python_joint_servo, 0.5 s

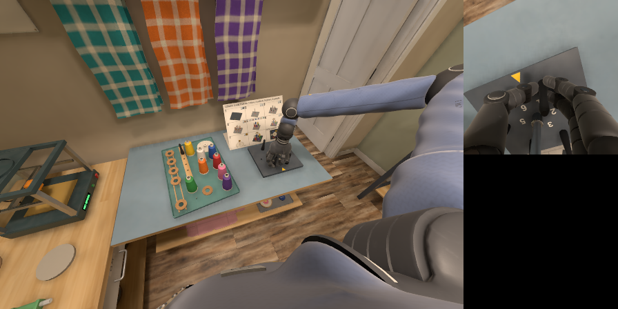R joints 101 66 -123 115 -68 -6 73, 608 -461 53, 0 0 -100, 44 90 0, 6, tips 0 -15 176, 15 13 178, -15 15 178. Torso joints 777. Base. Camera 132 -34 763, 65 -21 -73, -31 -95 0
arm.servo_j([1.763, 1.147, -2.145, 2.011, -1.180, -0.099, 1.277])
arm.gripper.move(0.006)
arm.move_thumb(0.000, -0.015, 0.176)
arm.move_index(0.015, 0.013, 0.178)
arm.move_middle(-0.015, 0.015, 0.178)
torso.move(0.777)
base.move(0.000, 0.000, 0.000)

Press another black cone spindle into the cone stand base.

arm.servo_j([1.816, 1.166, -2.108, 2.042, -1.256, -0.057, 1.295])
arm.gripper.move(0.019)
arm.move_thumb(0.000, -0.022, 0.176)
arm.move_index(0.015, 0.021, 0.178)
arm.move_middle(-0.015, 0.021, 0.178)
